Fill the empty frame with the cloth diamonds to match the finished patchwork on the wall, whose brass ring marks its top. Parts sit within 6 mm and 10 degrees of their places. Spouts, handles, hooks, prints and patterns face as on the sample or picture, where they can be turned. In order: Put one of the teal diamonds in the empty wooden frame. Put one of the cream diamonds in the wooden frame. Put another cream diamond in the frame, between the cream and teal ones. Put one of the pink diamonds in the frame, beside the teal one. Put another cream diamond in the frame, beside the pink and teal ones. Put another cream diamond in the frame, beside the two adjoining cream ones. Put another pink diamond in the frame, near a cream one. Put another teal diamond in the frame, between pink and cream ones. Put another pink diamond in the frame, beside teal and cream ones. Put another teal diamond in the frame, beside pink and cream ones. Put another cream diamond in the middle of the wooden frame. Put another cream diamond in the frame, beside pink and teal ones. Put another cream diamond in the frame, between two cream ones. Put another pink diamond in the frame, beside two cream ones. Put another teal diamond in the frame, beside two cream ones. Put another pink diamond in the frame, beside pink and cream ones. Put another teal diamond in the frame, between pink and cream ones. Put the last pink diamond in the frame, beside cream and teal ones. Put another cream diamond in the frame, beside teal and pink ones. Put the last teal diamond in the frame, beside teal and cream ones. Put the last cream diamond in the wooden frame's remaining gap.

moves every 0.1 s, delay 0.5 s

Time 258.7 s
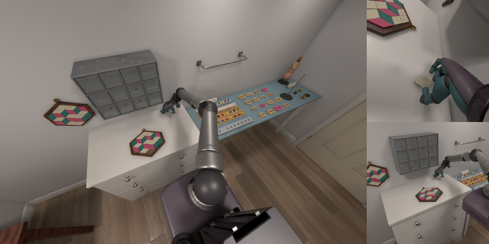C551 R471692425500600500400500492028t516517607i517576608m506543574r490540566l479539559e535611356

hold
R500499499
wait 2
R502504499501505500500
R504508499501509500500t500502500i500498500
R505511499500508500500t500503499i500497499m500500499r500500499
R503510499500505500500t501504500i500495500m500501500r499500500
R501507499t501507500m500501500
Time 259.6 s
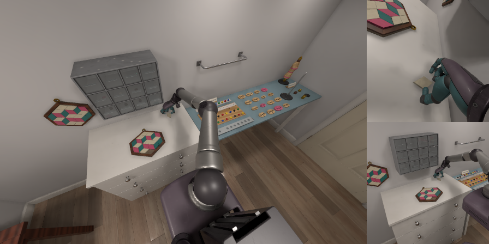C551 R471692425500600500400500492028t516517607i517576608m506543574r490540566l479539559e535611356

R500503499t500502500i500498500m500500499r500500499l500500499
Rt500502500i500496500m500499500r501500500l500499500
Rt501506500i501495500
Rt501503500m500500501r500500501l500500501
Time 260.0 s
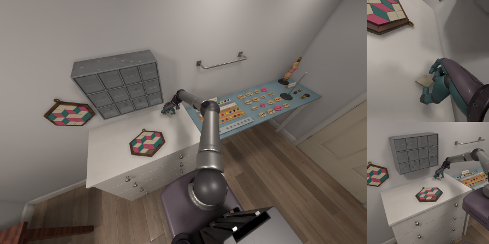C551 R472695425500600500400500501024t516520606i517573607m506544574r490540566l479539559e537611356

Rt500499500i500499500
Rt500500499i500497499m500500499r499500499l500501499
Rt500501499m500500497r500500497l501500497
Rt500503499i501496499l501500497
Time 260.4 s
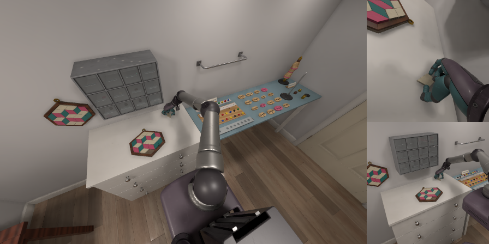C551 R472696425500600500400500502017t517524607i517569608m506543574r491540566l479539559e537611356

R500496498t500503499m500500497r500500497
R500489498500501500500m500500497r500500497l500500498
R499483494500505500500m500500497r500500497l500500498
R497479488500511500500m500500497l500501498
R494480478500516500500
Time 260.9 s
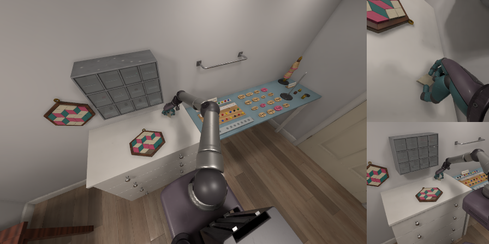C551 R472696425500600500400500501017t517524607i517568608m506543572r490540564l479539558e537611356

R492483469500520500500m500501498r500501499l500501499
R490486462500521500500
R488488457500522500500
R488490455500522500500r499501499
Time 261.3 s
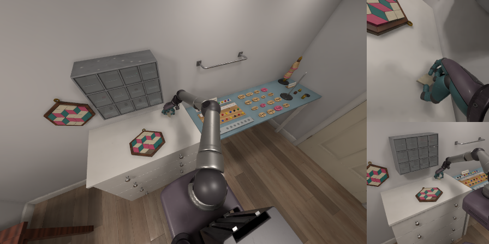C551 R471693424500600500400500505017t517524607i517568608m506544569r490540561l479539555e540605355

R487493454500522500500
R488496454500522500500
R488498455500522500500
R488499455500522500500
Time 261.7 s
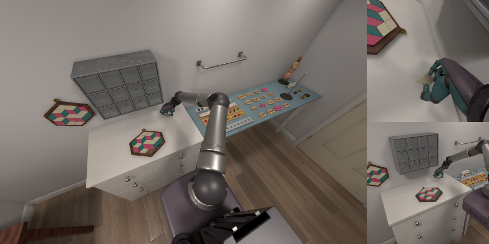C551 R468687414501600500404501528017t517524607i517568608m506544567r490541560l479540554e545588351

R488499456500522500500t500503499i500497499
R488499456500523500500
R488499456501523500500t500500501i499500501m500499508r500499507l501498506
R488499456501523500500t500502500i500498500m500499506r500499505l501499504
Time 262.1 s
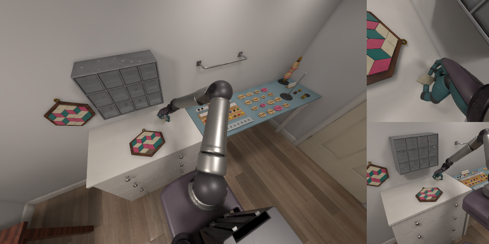C551 R464685398501600500415501552017t517525606i518568608m506545566r490541559l478541554e534570344

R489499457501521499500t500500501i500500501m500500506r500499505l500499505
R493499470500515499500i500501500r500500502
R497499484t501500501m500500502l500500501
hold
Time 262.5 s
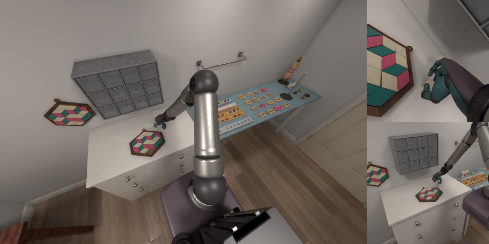C551 R459685383500600499432500574011t517528605i518563607m506544567r490541559l478541554e512557334

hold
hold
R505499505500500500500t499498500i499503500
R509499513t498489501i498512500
